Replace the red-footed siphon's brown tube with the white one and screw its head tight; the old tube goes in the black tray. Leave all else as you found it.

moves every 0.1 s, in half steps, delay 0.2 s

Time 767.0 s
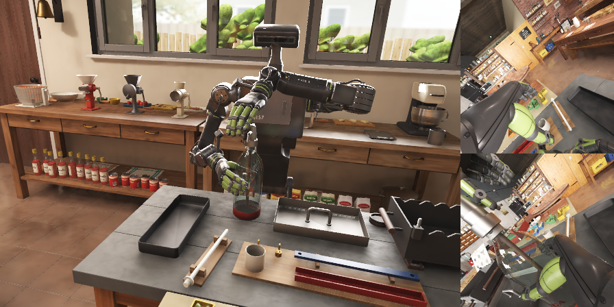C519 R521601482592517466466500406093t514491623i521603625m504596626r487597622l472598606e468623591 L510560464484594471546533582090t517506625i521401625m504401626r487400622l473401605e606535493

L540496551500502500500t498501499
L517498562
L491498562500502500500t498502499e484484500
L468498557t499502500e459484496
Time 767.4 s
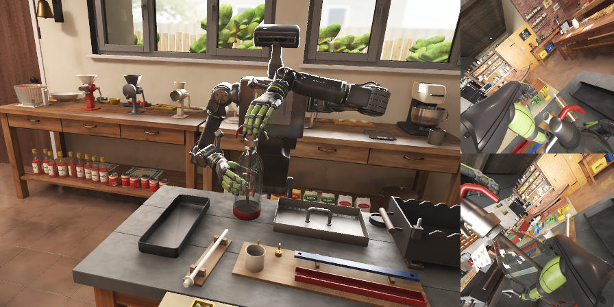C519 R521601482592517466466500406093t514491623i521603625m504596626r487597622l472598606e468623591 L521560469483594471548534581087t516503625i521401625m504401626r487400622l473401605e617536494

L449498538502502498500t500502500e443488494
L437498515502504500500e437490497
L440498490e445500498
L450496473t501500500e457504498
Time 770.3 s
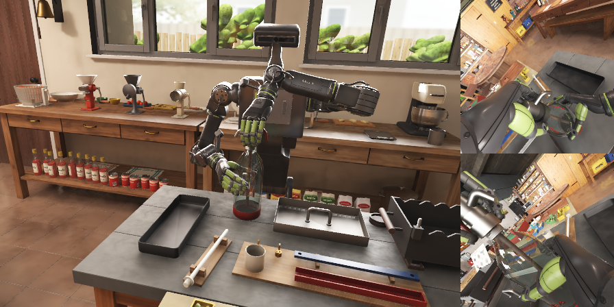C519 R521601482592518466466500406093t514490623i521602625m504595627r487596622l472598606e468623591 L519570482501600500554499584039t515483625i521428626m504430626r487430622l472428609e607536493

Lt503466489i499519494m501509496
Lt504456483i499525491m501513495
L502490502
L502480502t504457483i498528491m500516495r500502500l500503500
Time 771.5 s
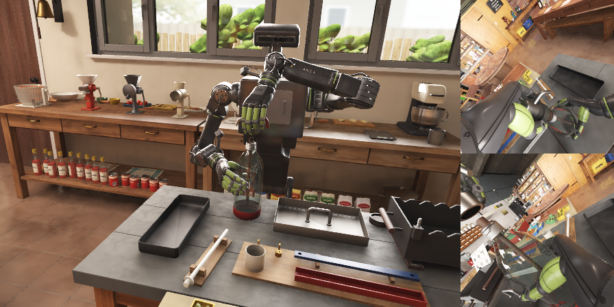C519 R521601482592518466466500406093t514490623i521602625m504595627r487596622l472598606e468623591 L519560482501600500554499584035t515479624i520429626m502430626r487438622l472437609e607530494

Rt501532503i500485503m500493500r500495501 L505496503
Rt500510502i500495501m500498500r500498500 L520494501496498503500
R498496502t500499500i500501500m500501500r500501500l500501500 L542490498491496507500t504459483i500529490
R495492505t500497500i500502499m500503500r500503500l500503499 L574484496483496510500
R487484510t500497500i500505498m500506501r500504500l500504498 L600480492476496514500
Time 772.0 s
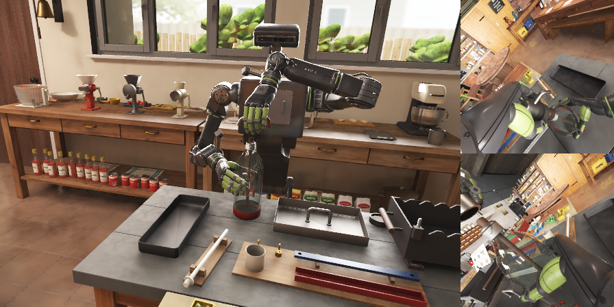C519 R521601482592517466466500406096t515489623i521603625m504595627r487596622l472598606e468623591 L521560482500600498553502585035t515479624i520429626m502430626r487438622l472437609e608530494

R466462517500498500500t501490495i500517490m500518494r500519493l500515490 L614478492474494516500
R448438519502496502500t501484489i500525482m500519491r500522490l500518486 L608480493476494514500e621518543
R445410510503486504500t500488492i500512491 L584484494479494511500
R451388499505478505500t501495496i500503497m500510493r500508495 L552488497487496506500
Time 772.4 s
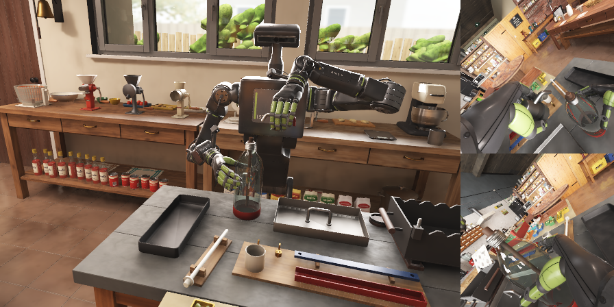C519 R515596484593518467466500406096t515479619i521614620m504609624r487610619l472608600e464621592 L542556479489598481548522585035t515479624i520429626m502430626r487438622l472437609e630534498

R462376487505472507500t500499500i500498502l499504497e411432399 L522494497494498503500t503460484
R473380484505468507500t499500500l499503497e434428392
R482404488505474507500t500501500e457438413 L500498502
R491436495503484504500e476458445
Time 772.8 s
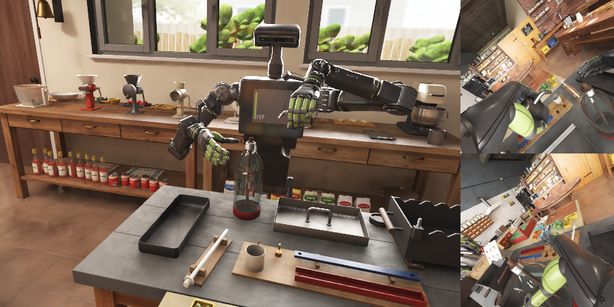C519 R506573484596524484483502402096t515471614i521622613m504622616r487622612l472617592e446610578 L552554478485595473545531584035t515479624i520429626m502430626r487438622l472437609e644536505

R498466500500492502500e490480473
hold
Lt502460485i500528490m502516494
hold
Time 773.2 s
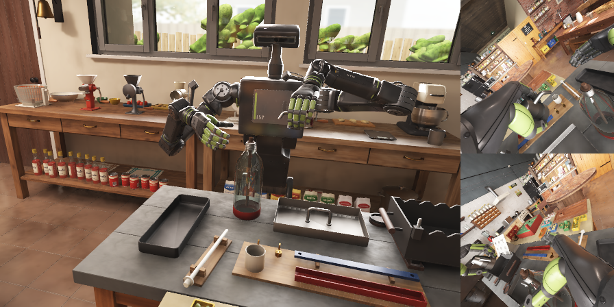C519 R504563483596528495493504400096t515472614i521621614m504622615r487622612l471618591e439600565 L552555478486595473545531584035t515479624i520429626m502430626r487438622l472437609e644536505

hold
Lt504462486i499526491
R502500502
R502500502 Lt505463487i499525492
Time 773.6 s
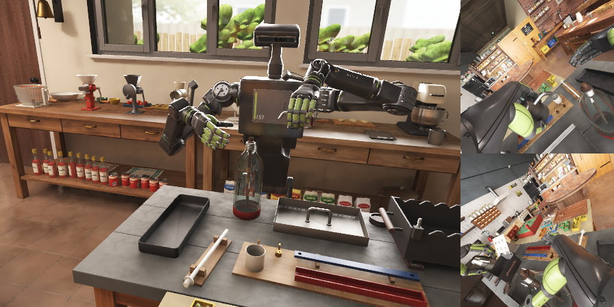C519 R504562483596528495493504400096t515472614i521621614m504622615r487622612l471618591e439600565 L552554478486595473545531584035t513479624i521429626m503430626r487438622l472437609e644536505

hold
Lt505464487m501515494
hold
hold
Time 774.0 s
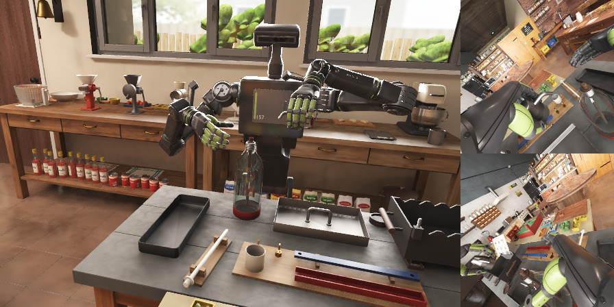C519 R504563483596528495493504400096t515472614i521621614m504622615r487622612l471618591e439600565 L552554478486595473545531584035t513479624i523430626m503430626r487438622l472437609e644536505

Rt500501500i500499501m500499501
Rt500504503i499496504m500485503r500491503l500499501
Rt500508505i496490507m500445495r500458504l501481512
Rt500512507i495487508m501431473r501426480l505441510
Rt500512506i496488506m502447461r502435456l507426482 Lt506464488m501515495
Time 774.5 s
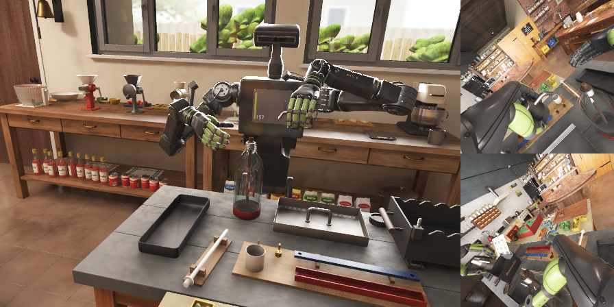C519 R504563483596528495493504400096t515473615i520620615m504617617r487620613l471618591e439600565 L552554478486595473545531584035t513480624i523430626m503430626r487438622l472437609e644536505

Rt501508504m501477470r499467456l505449458
Rt500504502i499497501r501492478l502482462
Rm501498493r501499492l500499484
Rm501499495r501500496l501500497
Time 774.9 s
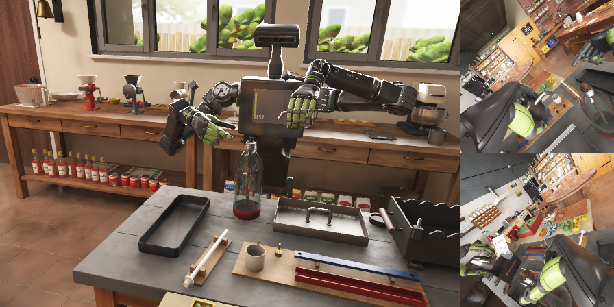C519 R504563483596528495493504400074t515487622i515606623m505546582r488541576l478541578e439600565 L552554478486595473545531584035t515480624i523430626m503431626r487438622l472437609e644536505

Rl501500498 Lt505462486i497525491
Rr501500498 Lt505460485i497526491
Rr500500499
Rl500500499 Lt504458484
